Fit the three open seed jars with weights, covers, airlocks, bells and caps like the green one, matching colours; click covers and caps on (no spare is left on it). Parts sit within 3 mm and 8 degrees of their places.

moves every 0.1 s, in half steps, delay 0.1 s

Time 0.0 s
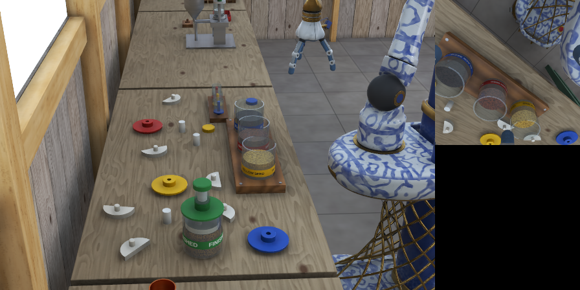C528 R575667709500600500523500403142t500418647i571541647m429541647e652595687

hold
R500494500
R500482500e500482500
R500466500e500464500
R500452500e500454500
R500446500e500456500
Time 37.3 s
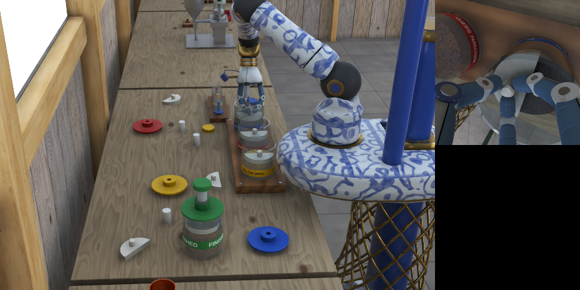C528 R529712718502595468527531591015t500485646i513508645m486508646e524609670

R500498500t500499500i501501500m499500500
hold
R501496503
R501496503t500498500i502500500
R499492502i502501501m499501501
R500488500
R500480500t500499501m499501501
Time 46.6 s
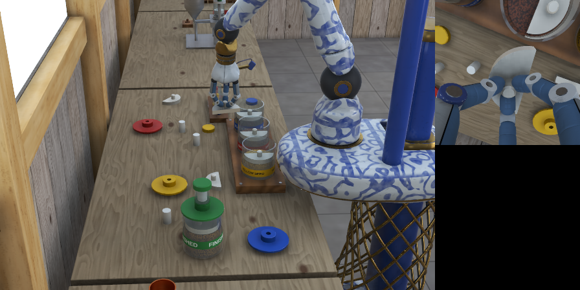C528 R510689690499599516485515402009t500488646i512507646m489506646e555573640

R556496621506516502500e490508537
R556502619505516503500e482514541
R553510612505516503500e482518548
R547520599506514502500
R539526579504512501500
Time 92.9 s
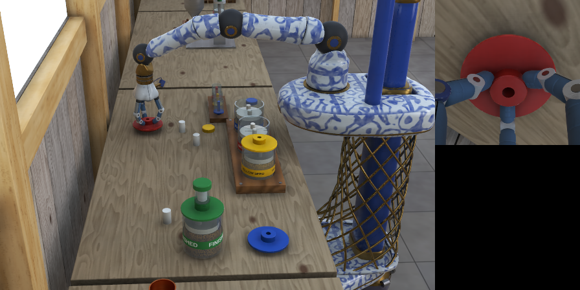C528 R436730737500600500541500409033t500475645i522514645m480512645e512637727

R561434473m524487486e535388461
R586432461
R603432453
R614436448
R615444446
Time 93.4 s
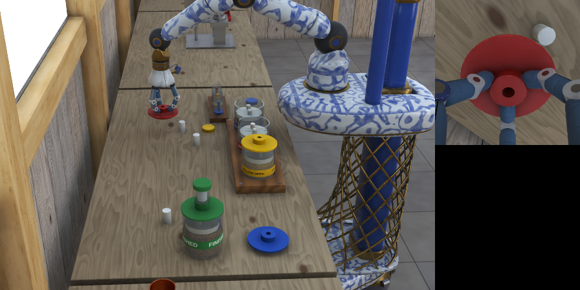C528 R457712727498600500541501409033t500475645i522514645m480512645e528601716

R616450447
R619454447e590424473
R620458445
R622462442
R620468445
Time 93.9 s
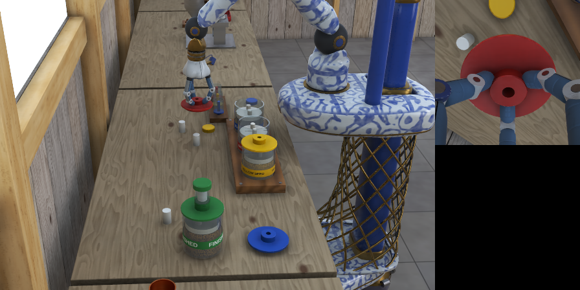C528 R486700713498600500541501409033t500475645i522514645m480512645e547584710

R619474447i475483485
R610486450
R591498457
R560510470
R535516483
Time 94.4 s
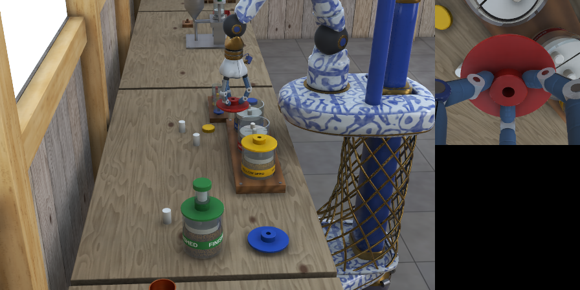C528 R515695700499600500542501409033t500475645i523513645m480512644e569573712

R516514494
hold
hold
hold
R510500488
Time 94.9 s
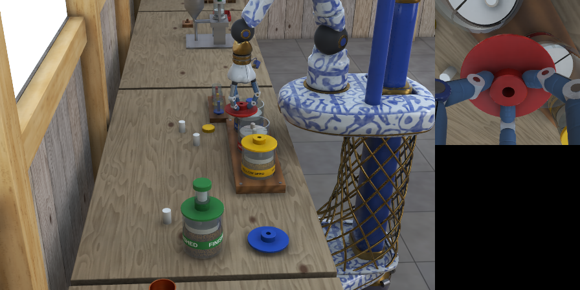C528 R520698698500600500541500409033t500475645i523513645m480512644e570572711

R521502476501500498500m523488487
R531502463
R539504456501500498500
R539508459
R531510468501500498500
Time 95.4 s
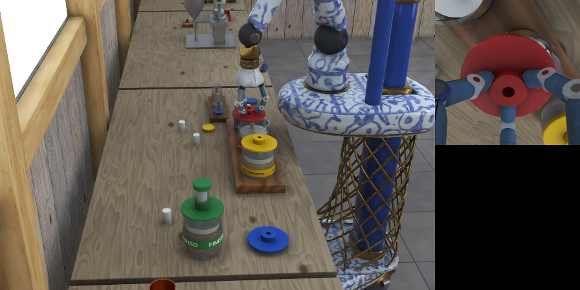C528 R527699689501600501541501409033t500475645i523513645m481512645e572572709

R517512482
R504512493
R500514500
R500514500e494506484
R500518500
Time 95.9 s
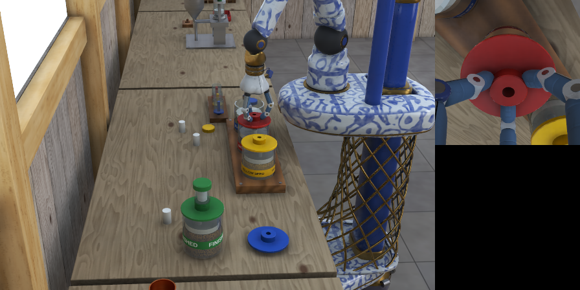C528 R530703686501600502541501409033t500475645i523513645m481512645e571574704

R500520500
R500524500t500521490i474485485m523486486
R500530500
R501530498
hold
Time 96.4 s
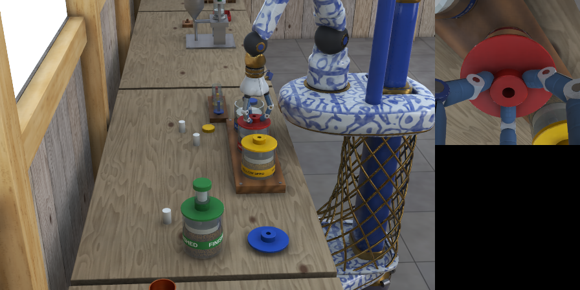C528 R530704686501600502541501409033t500475644i523513644m481512644e570574703

hold
R501516498t500516495i480489492m517489492
R501504498t500512497i485492495m512492495
R501496498t500509498i488494497m509494497
R500490500t500507498i490495497m507495498
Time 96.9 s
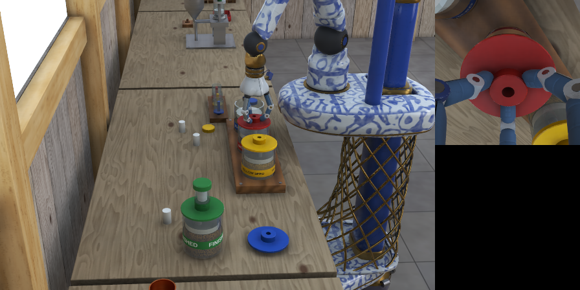C528 R530704686501600502541501409034t500474646i523513645m480512645e571574704

Rt500506498i492496497m506497498
Rt500506498i493497497m505497498
R500494500t500505498i494497498m504498498
Ri495497498m503498498
Rt500503499i496498499m502499499
Rt500501500i499499500m501499500
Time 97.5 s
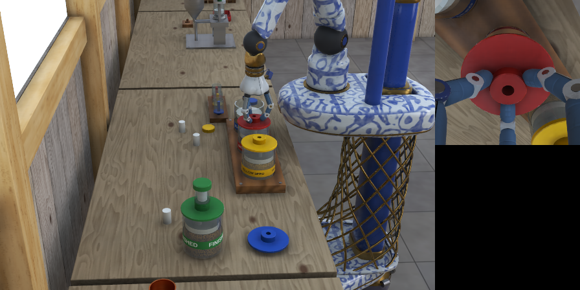C528 R530703686501600501541501409036t500473646i524513646m479512645e571574704

Rt500499500i501500500m500501500
Rt500499500i501500500m499501500
Rt500498500i502501500m499501500
Rt500498500m498501500
Rt500495500i505503500m494503501
Rt500494500i505503500m492504501
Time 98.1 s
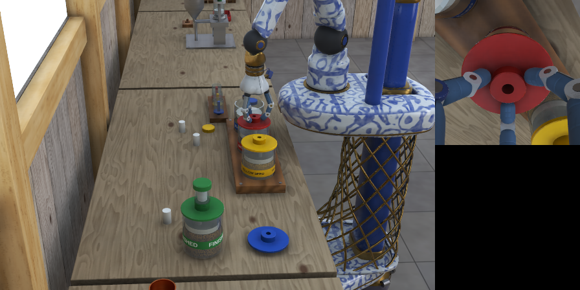C528 R530703686501600501541501409041t500470647i526515647m477513646e572573705

Ri504503500
Rt500497500m495503500
Ri501501500
Rt500499500
hold
R500498500
hold
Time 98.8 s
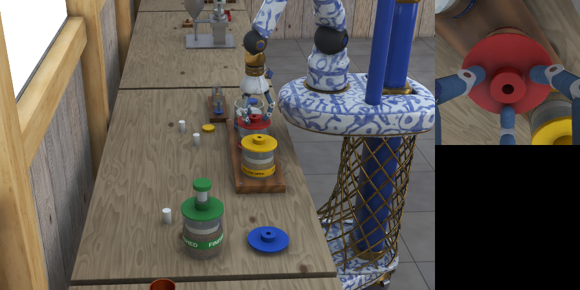C528 R530703686501600501541501409055t500464647i531518647m469518646e572573705

R500494500
R501490498
R501478496
R502466487
R503460456
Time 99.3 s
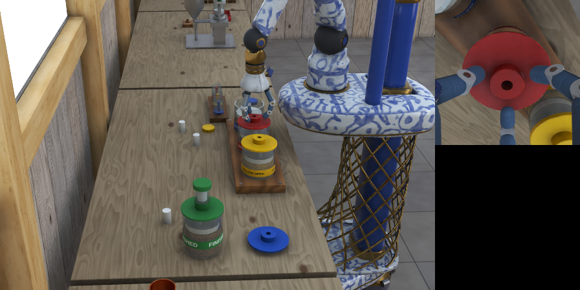C528 R530700685501600501541501409055t500464647i531518647m469518646e573573706

R502466425499500502500
R502480403
R504494400
R504506421497500501500
R503512452
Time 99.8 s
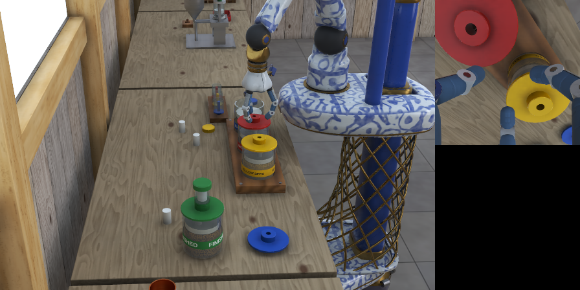C528 R531693666500600501541501409055t500464647i531518647m469518646e575574701

R502510479
R500504493
hold
hold
hold
B500504500
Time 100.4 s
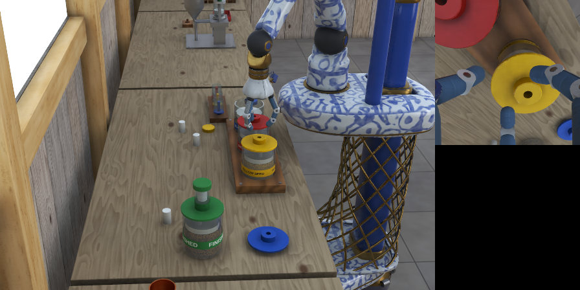C528 R531695659500600500541500409055t500464647i531518647m469518646e574575697

B500512500
B500520500
B500528500
B501534500
B501539500
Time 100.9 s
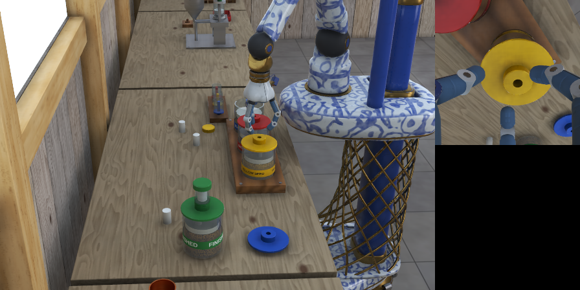C528 R531695651500600500541500409055t500464647i531518647m469518646e575575689

B500542500
B500545500
B500545500
B501543500
B501540500
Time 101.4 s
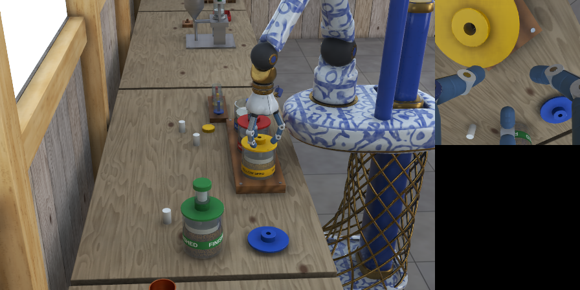C528 R532695628500600500541500409055t500464647i531518647m469518646e576575667

B500536500
B500531499
B500523499
B500515500
hold
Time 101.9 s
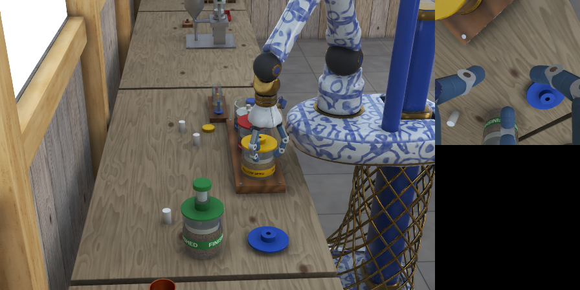C528 R533695610500600500541500409055t500464647i531518647m469518646e576575647

hold
hold
hold
hold
R501502491
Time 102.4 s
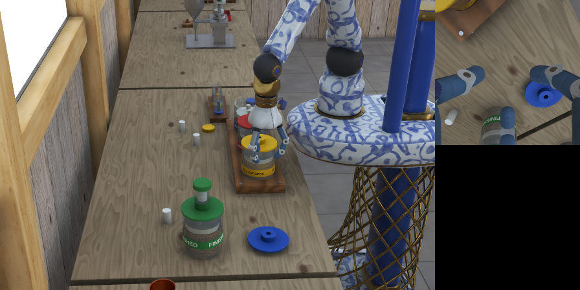C528 R533695609500600500541500409055t500464647i531518647m469518646e576575647

R502504479
R502518458
R503534437
R505552420
R505564405
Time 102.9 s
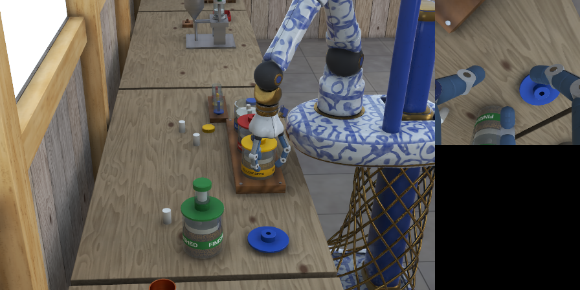C528 R533699600500600501541500409055t500464647i531518647m469518646e574579640

R507572399
R506574401
R505570412497498501500e494572429
R504562426e498566441
R503546449e497550462
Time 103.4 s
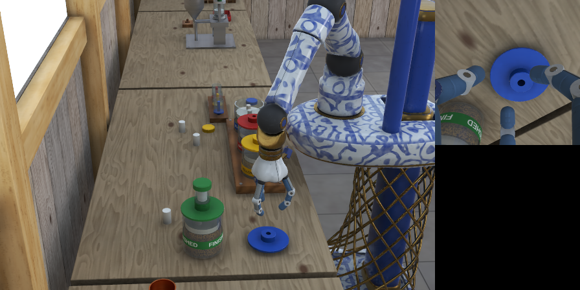C528 R534718575501600501541501409055t500464647i531518647m469518646e570598619

R502534468e495534478
R500518486
R501504496
hold
hold
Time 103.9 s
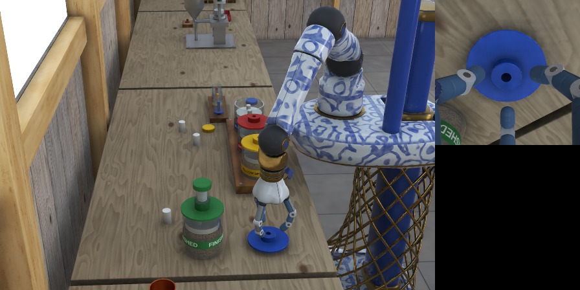C528 R535725567500600500542500409055t500464647i531518647m469518646e569606613

R499512502
R498526503
R498534503
R499532502
R500520500
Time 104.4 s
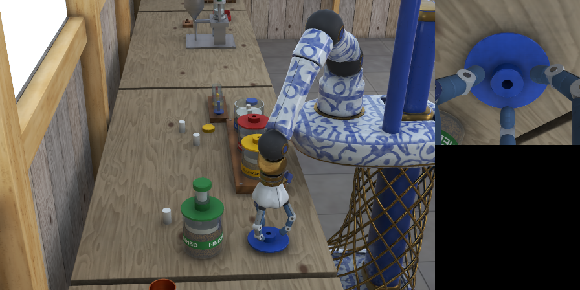C528 R535730567500600500542500409055t500464647i531518647m469518646e568608612

hold
hold
hold
R500502500t500506500i495497500m504497500
R500504500t500512500i490494500m509495500
Rt500512500i489494500m510494500
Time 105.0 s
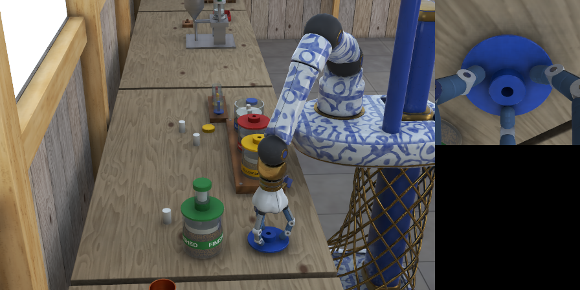C528 R535733567500600500542500409051t500467647i530517647m471517646e567610611

Rt500504499i494497499m505497499
Rt500512495i485491493m514492494
Rt500519491i478487487m523486487
Rt500519491
Ri479488487m522485487
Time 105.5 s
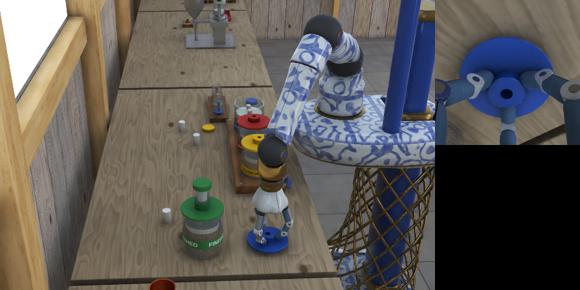C528 R535733567500600500542500409033t500475646i520512645m478514645e567610611

R499494502i479488488
R499484502t500518492m522485487
R499468502t500519491i478487487m523485486
R499450509
R494430527500504500500
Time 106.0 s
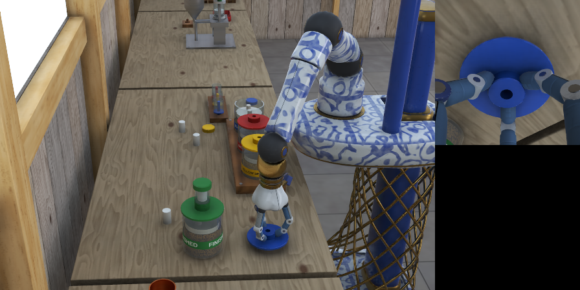C528 R534730568500600500542500409033t500475645i520512645m478513645e568608612

R490414548500506500500
R486410575500508500500
R484414597502510501500
R482420615503512499500e519424580
R483430623501514498500m523484486e520432583
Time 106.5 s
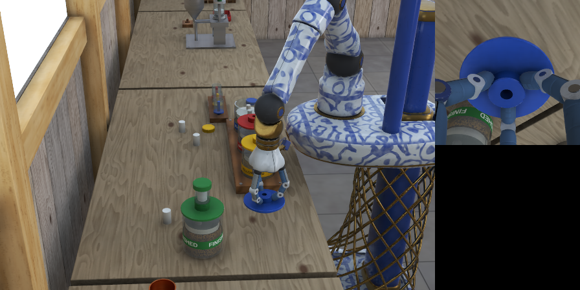C528 R532709583499600499536500407033t500475645i520512644m479513645e571589627

R485440627501514498500
R488448631503514499500
R489454636503514499500
R492458636503514499500
R495464638503514499500
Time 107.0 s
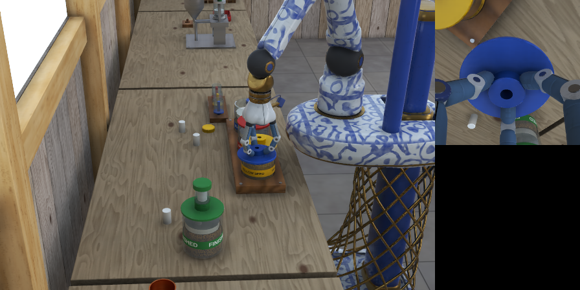C528 R529692621500600499523499403032t500475645i520512644m479513645e578572656

R498468640503516499500
R500472641503516499500
R504478639503514499500
R507484639503514499500
R510488641503516499500i477488487m523483486
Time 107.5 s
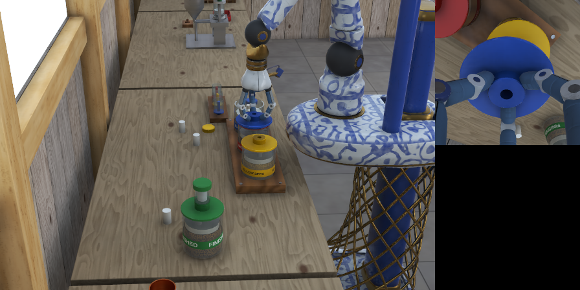C528 R529685658500600499510499400032t500475645i520512644m479513645e588567676

R513496643503516499500
R517504645503516499500
R519514642503514499500
R521526631503514499500
R519540613506512499500
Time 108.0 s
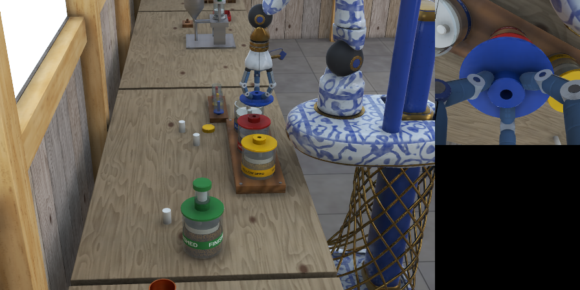C528 R534685691500600498497498400032t500475645i519512644m478513645e592566682

R515552589506510499500e418514472
R508550553
R502542526
R502524511
R501508506
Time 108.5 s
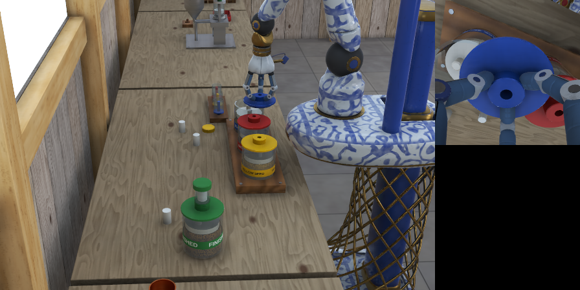C528 R537697710500600500490500400032t500475645i519512644m478513645e574570678

hold
R500500500
R499500502
R492500512
R485502523i479487488
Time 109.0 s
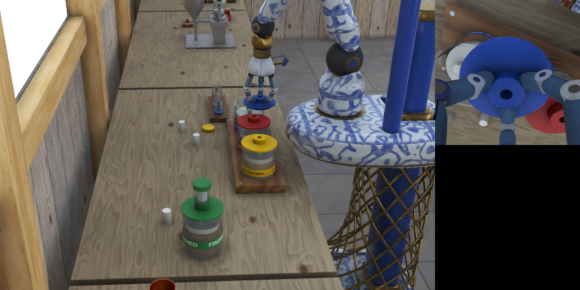C528 R537698711500600501490501400032t500475645i519512644m478513645e573570678

R474504536
R470506542
R471508541
R477510535501500503500
R487512520
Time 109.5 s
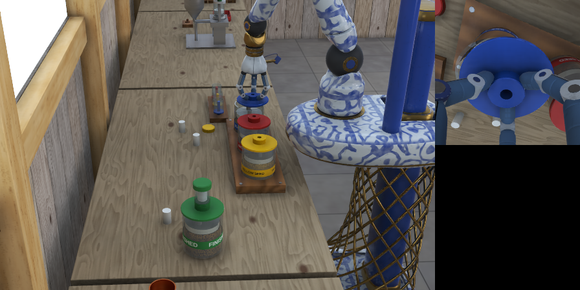C528 R530700721500600500490500400032t500475645i520512644m478513645e561575681

R496512507
R500514500
R500516500
R500518500
R502518501
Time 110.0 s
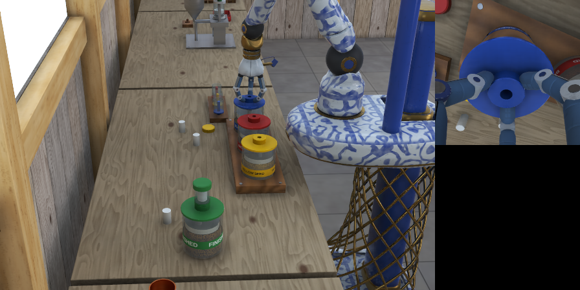C528 R529703723499600501490501400032t500475645i520512644m478513645e558576682

R501524498i478487487m523482485
R501530498m524486486
R500530500
hold
hold
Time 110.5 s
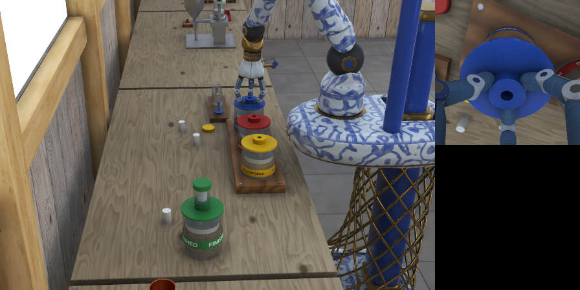C528 R529704723498600502490502401032t500476644i520512643m478514644e557576683

hold
R499516497t500514495i484490493m518488492e484510499
R499504497t500510497i488492496m513491495
R501496498t500507498i492494497m510493497
R500492500t500506499i494496499m508495498
R500492500t500505499i496497499m506496498
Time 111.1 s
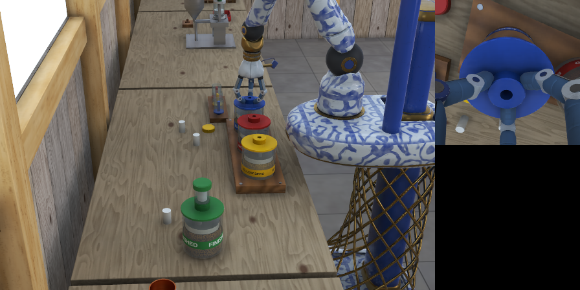C528 R529704723499600501490501401034t500475645i520512644m478514644e557577681

Rt500504499i496498499m505497498
R500494500i497498499m504497499
Rt500504499i497499499
Rt500503499i498499499m503498499
Rt500501499i499500499m501499499
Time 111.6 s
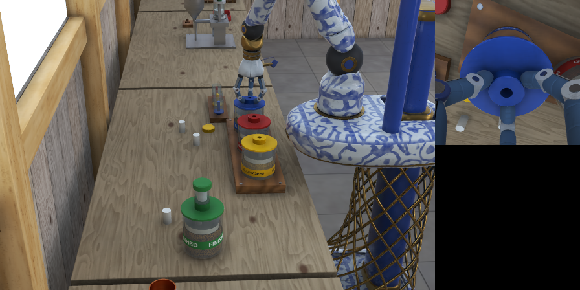C528 R529703723499600501490501400035t500474646i521512645m477514646e558576681

Rt500499500i501500500m500500499
Rt500499500i501500500m499501500
Rt500498500i502501500m498501500
Rt500497500i502501500m498502500
Rt500494500i506503500m495503500
Rt500493501i507504501m495503501
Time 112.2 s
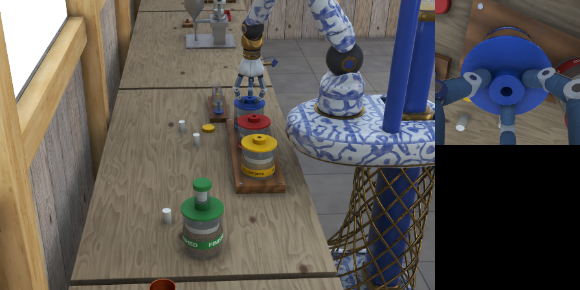C528 R529703723499600501490501400041t500471646i524514645m475515646e558576681

Rt500495500m495502501
Rt500497500i504502501
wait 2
R500498500i501501500
R500494500
R500490500
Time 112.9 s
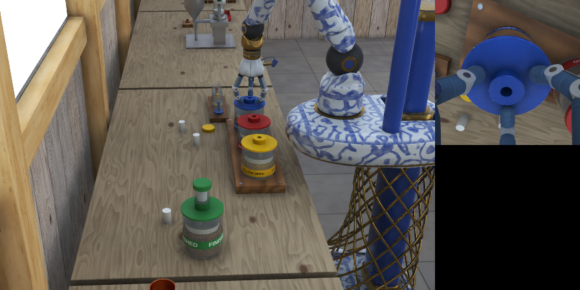C528 R529703723499600501490501400055t500464646i531518646m470518646e559576681

R499478502
R497466508
R487462530500504500500
R475466556
R463480586499506497500
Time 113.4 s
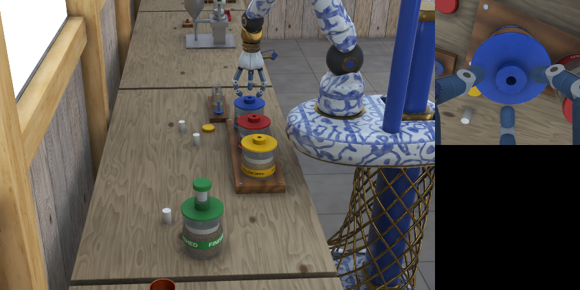C528 R528696726499600501489501401055t500464646i531518646m470518646e562574681

R454498606498508499500e427544541
R449512617500508500500
R447522623502508501500
R448530622502510501500
R448536622502510501500
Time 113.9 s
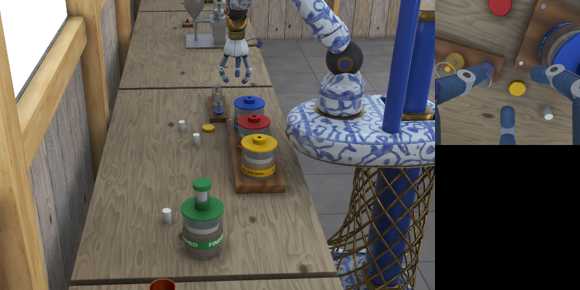C528 R516696754500600500482500402055t500464646i531518646m470518646e545586694

R449540617501508503500e449590584
R451544614501508503500
R455546600502508501500
R464544579502506501500
R476536554502504504500
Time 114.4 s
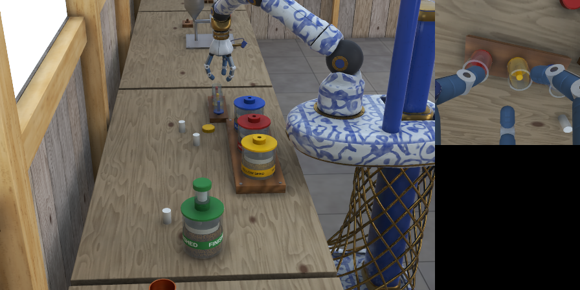C528 R503707787501600499474500403055t500464646i531518646m470518646e533615720

R485530533
R492518516
hold
hold
hold
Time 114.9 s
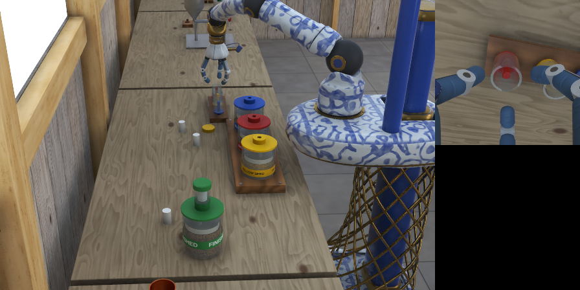C528 R500713793500600500473500404055t500464646i531518646m470518646e533621725

hold
R497512501
R496526502
R499534502
R500536500
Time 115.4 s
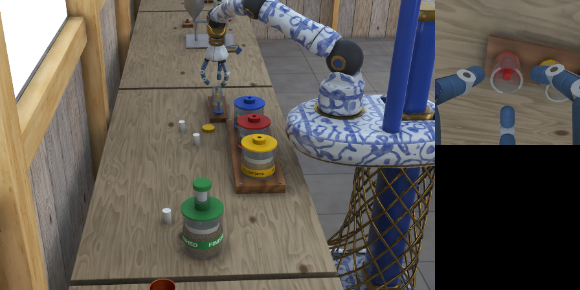C528 R499716793500600500473500404055t500464646i531518646m470518646e533624726

R500524500
hold
hold
hold
R501500498t500505500i495497500m504498500
R501502498t500510500i491495500
